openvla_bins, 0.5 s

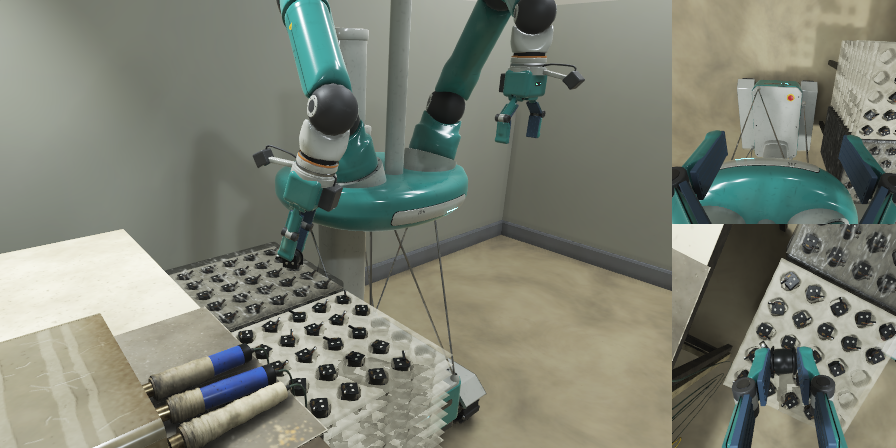R -71 36 767, -29 85 43, 40 -30 86, 24. L 364 -168 936, 0 94 34, -79 21 -57, 96. Camera 1145, 0 -94 -34

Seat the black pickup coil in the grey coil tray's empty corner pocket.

234 156 148 128 171 143 0 128 128 128 128 128 128 255
